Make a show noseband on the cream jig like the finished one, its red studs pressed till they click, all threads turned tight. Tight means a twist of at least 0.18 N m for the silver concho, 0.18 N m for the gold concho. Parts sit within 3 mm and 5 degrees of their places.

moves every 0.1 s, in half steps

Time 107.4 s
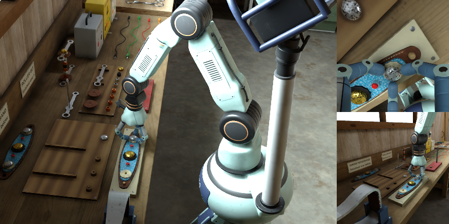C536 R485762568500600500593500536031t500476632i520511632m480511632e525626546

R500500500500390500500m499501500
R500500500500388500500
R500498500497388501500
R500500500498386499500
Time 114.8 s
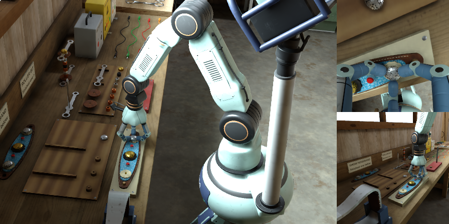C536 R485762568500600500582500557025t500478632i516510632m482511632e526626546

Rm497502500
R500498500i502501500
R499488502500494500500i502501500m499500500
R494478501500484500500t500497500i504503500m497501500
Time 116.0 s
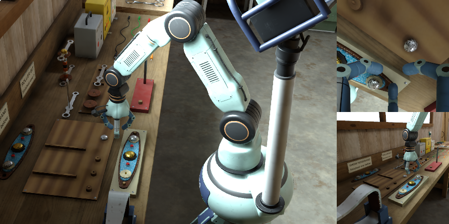C536 R468757571500600500487500599038t500473633i523514632m477514633e520630547

R454508510499404502500
R463510509499408502500
R469512506500412500500
R475512505500418500500
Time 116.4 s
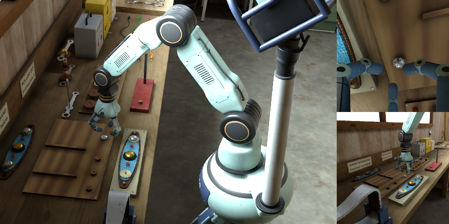C536 R459759573500600500426500567038t500473633i523514632m477514633e514635549

R483510503500424500500
R491508503499434502500
R497506501499460502500
R500502500500488500500
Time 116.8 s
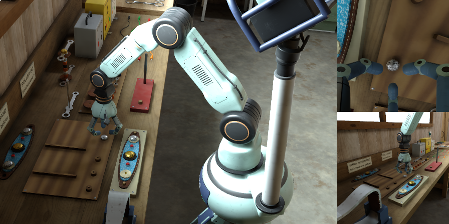C536 R457761573500600500404500527038t500473633i523514632m477514633e512637550

hold
hold
R499510502
R499520502
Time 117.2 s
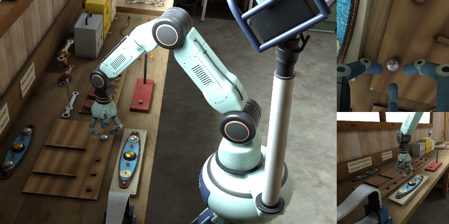C536 R457762573500600500404500527038t500473633i523514632m477514633e512637550

R499528502
R500530500t500506500i496497500m504497500
R500526500
R500518500m504497500
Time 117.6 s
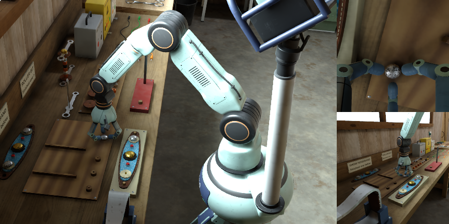C536 R456768574500600500404500527031t500477633i521512632m479512633e509641551

R500510500t500503500i496498500m504498500
Rt500503500i496498500m504498500
Ri496498500m504498500
Rt500499500i499500500m501500500
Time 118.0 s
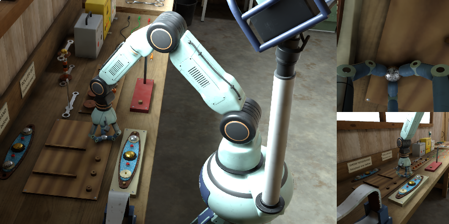C536 R456769574500600500404500527024t500480633i517510633m482510633e508641551

Rt500501498i496498497m504498497
Rt500504496i493496495m508496494
R500498500t500507495i491495493m510494493
R500486500t500504498i495497497m505497497
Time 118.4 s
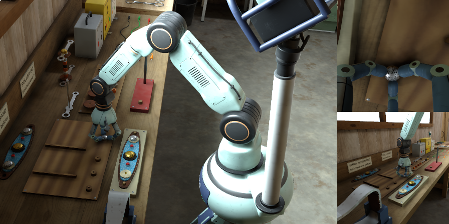C536 R456769574500600500404500527022t500480632i517509632m484510632e508641551

R500470500500496500500i494497497m505496497
R503450495500478500500t500504498
R505438486500458500500t500505497i493496496m506495496
R514438461500440500500i492496495m507495496
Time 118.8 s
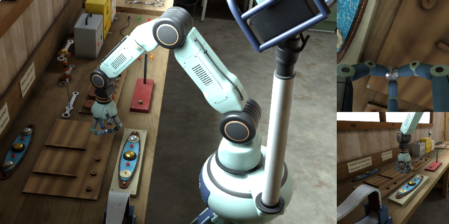C536 R457759572500600500401500510022t500480632i516509632m484509632e514636549

R524452436500428500500
R530472419498420499500
R532492413498416499500
R534498410500412500500
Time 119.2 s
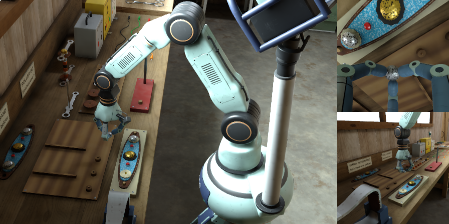C536 R463753556500600500412500453022t500480632i516509632m484509632e521628540

R534498410500410500500
R536500408498408499500
R534502410498410499500
R533500411498412499500t500506497m507494495
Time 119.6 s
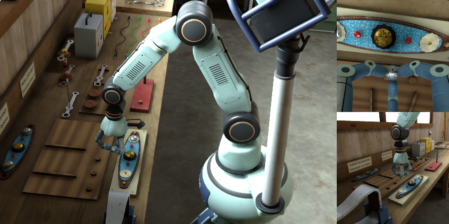C536 R471753536499600500461500408022t500480632i516509632m484509632e527624532

R532502413498412499500
R529506425498418499500
R525508437498422499500
R517508454498428499500
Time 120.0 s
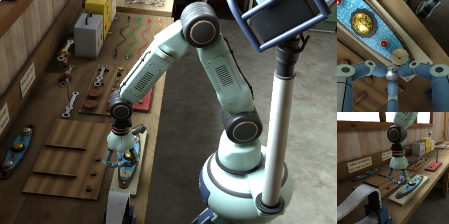C536 R478754519500600500525500403022t500480632i516509632m484509632e530622526

R512510472500438500500
R505506489500464500500
R501502496498486499500
hold
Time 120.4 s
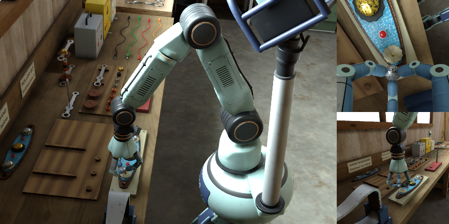C536 R479755516500600500553500415022t500480632i516509632m484509632e530623525

hold
R506504509
R510508517
R513516521
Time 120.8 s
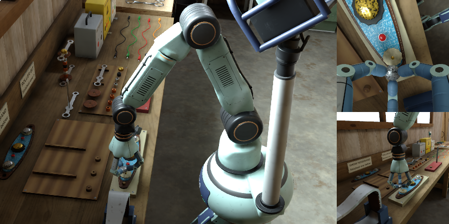C536 R480756517500600500552500415022t500480632i516509632m484509632e530623525

R513522521
R508522513
R502518504
R500514500
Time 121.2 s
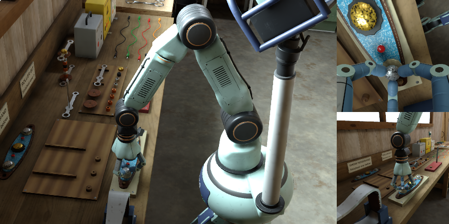C536 R482760520500600500552500415022t500480632i516509632m484509632e527624526

R500510500
R500506500
hold
hold
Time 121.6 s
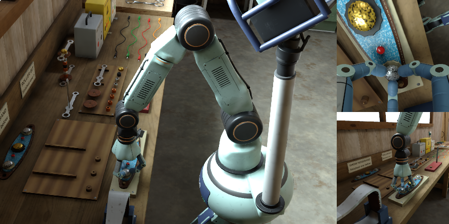C536 R482761520500600500552500415022t500480632i516509632m484509632e526625526

R500502500500528500500t500507496i490494493m508492494
R498502499502558501500
R498502499502588501500
R500502500500608500500
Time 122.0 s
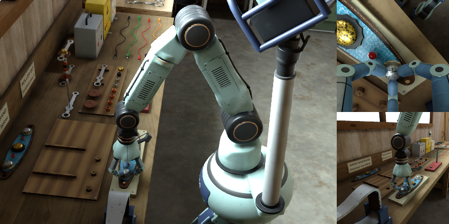C536 R482762520500600500506500400022t500480632i517508632m485509632e526625526

R499502502500618500500
R500502500500620500500
R500502500500618500500
R502502501500620500500
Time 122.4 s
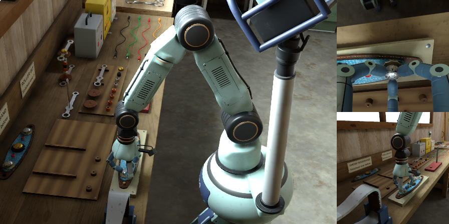C536 R482762520500600500426500432022t500480632i517508632m484509632e526625526

R502502501500620500500
R502502501500618500500
R502502501500618500500
R502502501500618500500
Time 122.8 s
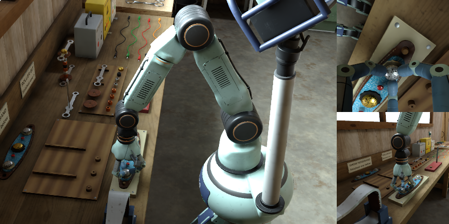C536 R482762521500600500401500515022t500480632i517508632m484509632e526625526

R503502499500620500500
R503502499500618500500
R501502498500618500500
R501502498500616500500m507491494
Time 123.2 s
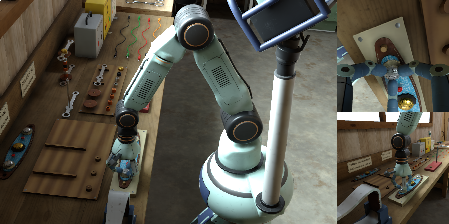C536 R482762521500600500449500586022t500480632i516508632m484509632e526625526

R501502498500618500500
R501502498500618500500
R501502498503620499500
R499502497503620499500
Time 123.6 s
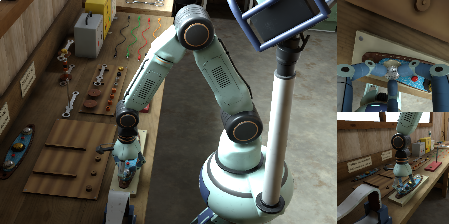C536 R482762521500600500535500594022t500480632i516508632m484509632e526625526

R499502497500620500500
R499502497500614500500t500506497i492496495m506494495
R499502497500598500500t500502499i497498499m502498499
R499502497502566501500t500499500i501501500m499500500
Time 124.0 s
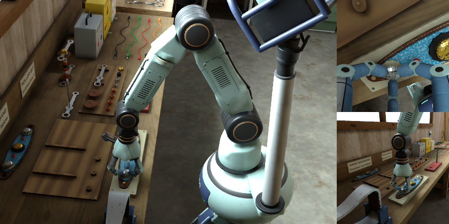C536 R482762520500600500590500543022t500480632i517508632m485509632e526625526

R498502499500512500500t500496500i503502500m497501500
R498502499500460500500i503502500m496502500
R498502499500420500500
R500500500500398500500
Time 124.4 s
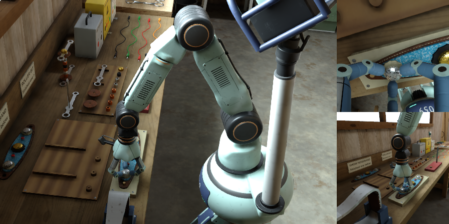C536 R482762520500600500569500572029t500476632i520510632m481510632e526625526

R500498500500392500500i501501500m498501500
R500498500500392500500
R500500500498392499500i501502501m498501501
R500500500498390499500t500500501
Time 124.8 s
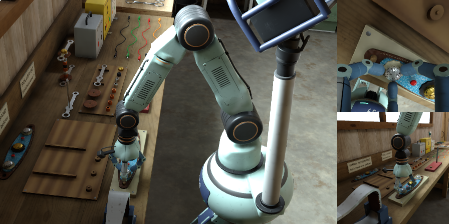C536 R482762520500600500494500600031t500476632i520511632m479511632e526625526

R499500502500392500500
R500500500500392500500
R500500500500390500500
R500500500498392499500
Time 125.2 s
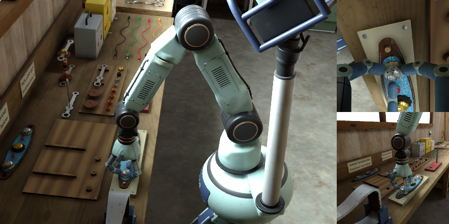C536 R482762520500600500423500563032t500476633i521512633m479512633e526625526

R500500500498390499500
R500500500500392500500
R500500500500390500500
R500500500500392500500
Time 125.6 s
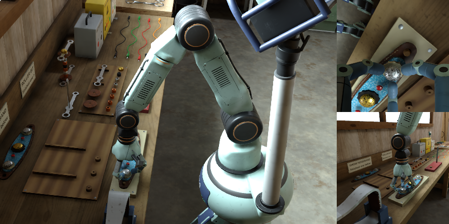C536 R482762520500600500401500486032t500476633i521512633m479512633e526625526

R500500500500392500500
R500500500498390499500
R500500500498390499500
R500500500500392500500
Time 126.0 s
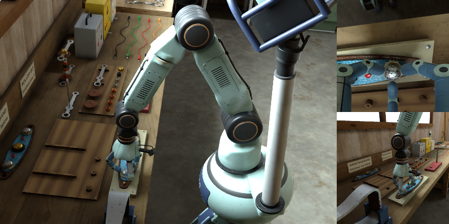C536 R482762520500600500443500418032t500476633i521512633m479512633e526625526

R500500500500392500500
R500500500500394500500
R500500500500390500500
R500500500500392500500
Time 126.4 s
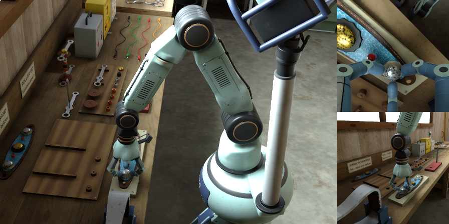C536 R482762520500600500522500402032t500476633i521512633m479512633e526625526

R500500500500390500500
R500500500498392499500
R500500500498390499500
R500500500500396500500t500506500i496497500m505498500
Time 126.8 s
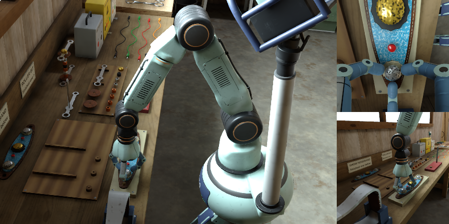C536 R482762520500600500586500449032t500476633i521512633m479512633e526625526

R500500500500410500500
R500500500500430500500i496497500m505498500
R500500500500460500500t500501500i495498500m505497500
Rt500498500i500500499m505497500
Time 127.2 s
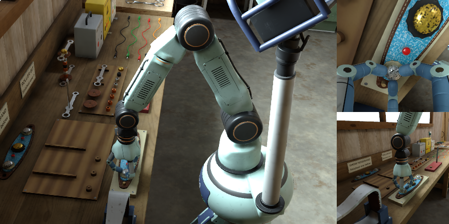C536 R482761520500600500599500489022t500481633i517510633m484509633e526625526

Rt500501499i497498498m503498498
Rt500503497i495497496m504498496
Rt500503498i495497497m504498496
R499502502500510500500
R500502500500536500500m504498498
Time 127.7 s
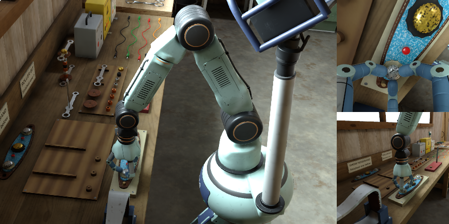C536 R482762520500600500599500486022t500481632i517510632m484509632e526625526

R500502500500564500500
R500502500500588500500
R500502500500604500500
R500502500500610500500
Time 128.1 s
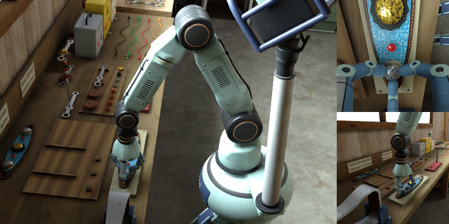C536 R482762520500600500573500432021t500481632i517509632m485509632e526625526

R500502500500610500500
R500502500500612500500i494498497m503498498
R502502501500612500500
R502502501501612498500
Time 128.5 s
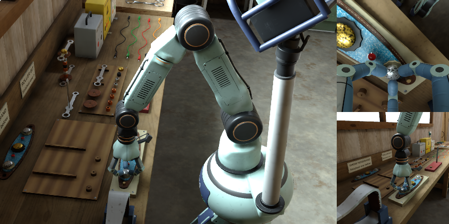C536 R482762520500600500501500400021t500481632i517509632m485509632e526625526

R500502500501612498500
R500502500500610500500
R501502498500612500500
R501502498500612500500
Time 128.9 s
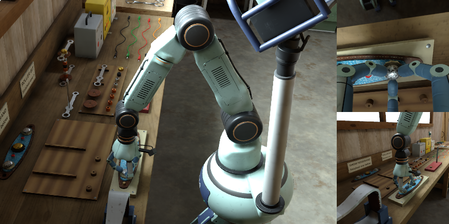C536 R482762520500600500426500432021t500481632i516509632m484509632e526625526

R500502500500608500500
R500502500500610500500
R501502498500610500500
R501502498500610500500
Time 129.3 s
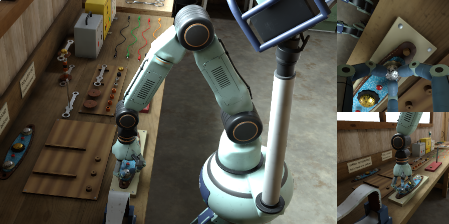C536 R482762520500600500400500508021t500481632i516509632m484509632e526625526

R501502498501608498500i495499497m504497498
R501502498501608498500
R501502498502610501500
R500502500502612501500
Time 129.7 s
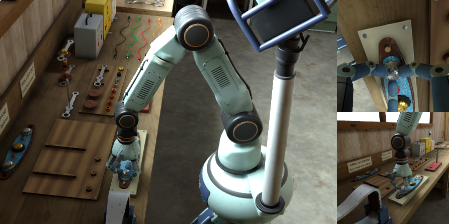C536 R482762520500600500437500578021t500481632i516509632m484509632e526625526

R500502500500610500500
R501502498500610500500
R501502498500610500500
R501502498500610500500t500502499i494498497m505496498
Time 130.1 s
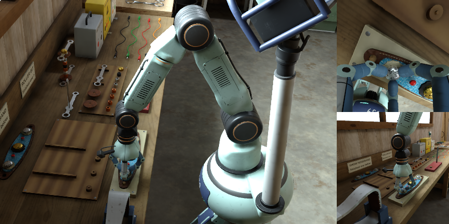C536 R482762520500600500515500599021t500481632i516510632m484510632e526625526

R500502500502608501500
R500502500502610501500t500503499i493498496m506495497
R499502497500602500500t500502499i495499498m504497498
R499502497500584500500t500501500i499500500m501500500
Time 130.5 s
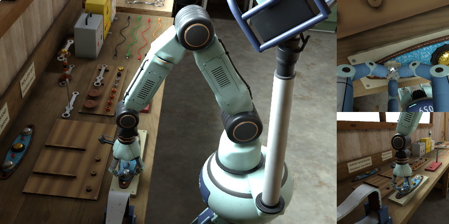C536 R482762520500600500582500558021t500481632i516510632m484510632e526625526

R498502499500550500500t500498500i502501500m498501500
R498502499500496500500t500496500i504502500m496502500
R500502500500444500500
R500502500500408500500t500497500
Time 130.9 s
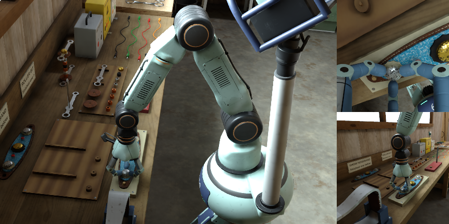C536 R482762520500600500583500556028t500478632i519511632m481511632e526625526

R500500500500390500500m498501500
R500500500500384500500i501501500
R500500500500382500500t500499501
R500500500498382499500
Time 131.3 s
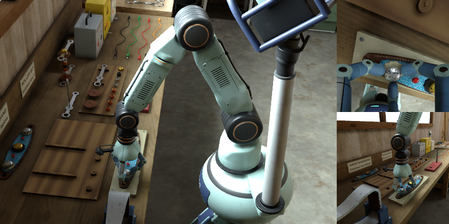C536 R482762520500600500512500599031t500476632i520512632m480512632e526625526

R500500500498384499500
R500500500500382500500
R500500500500382500500i501500501
R500500500498384499500
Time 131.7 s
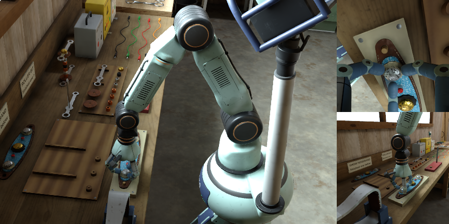C536 R482762520500600501431500572032t500476633i520512632m479512632e526625526

R500500500498382499500
R500500500500384500500
R500500500500382500500
R500500500498380499500
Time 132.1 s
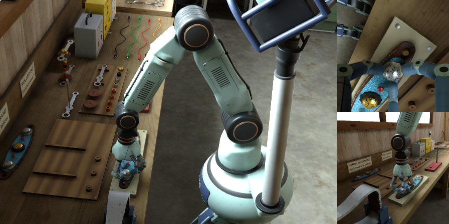C536 R482762520500600500400500492032t500476633i521512633m479512632e526625526

R500500500498384499500
R500500500500384500500
R500500500500384500500
R500500500500384500500
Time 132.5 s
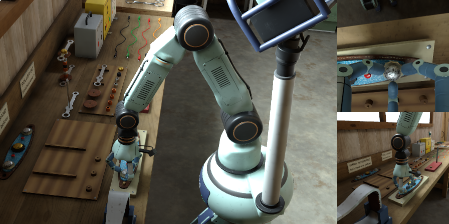C536 R482762520500600500443500418032t500476633i521512633m479512632e526625526

R500500500498384499500
R500500500498382499500
R500500500500380500500
R500500500500384500500
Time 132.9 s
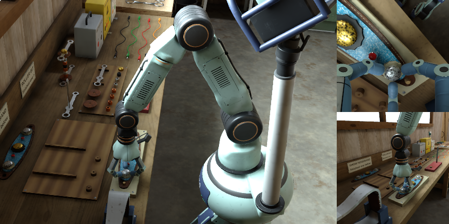C536 R482762520500600500528500404032t500476633i521512633m479512632e526625526

R500500500500384500500
R500500500500382500500
R500500500500388500500t500505500i495497500m504497500
R500500500498410499500
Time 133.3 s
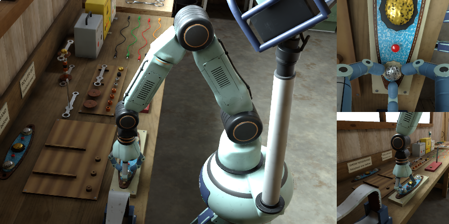C536 R482762520500600500591500459031t500477633i521512633m480512632e526625526

R500500500498440499500t500505500
R500500500500470500500t500504500i499500500m504498500
Rt500498500m504498500
Rt500500499i497498498m502499499
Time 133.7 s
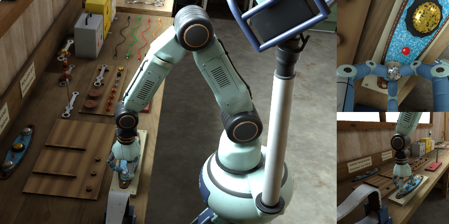C536 R482762520500600500599500486023t500481633i518511633m484509633e526625526

Rt500502498i494496496m504498497
R500502500500510500500t500503498
R500500500500536500500i494496497m504498497
R500500500500564500500t500503499
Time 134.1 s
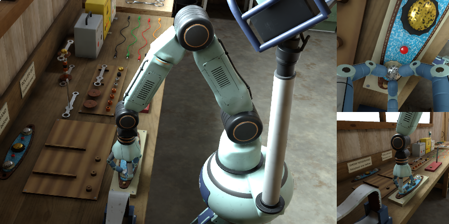C536 R482762520500600500597500474022t500481632i517510632m484509632e526625526

R499502502500592500500m504498498
R500502500500608500500i494497497
R500502500502616501500
R500502500502616501500
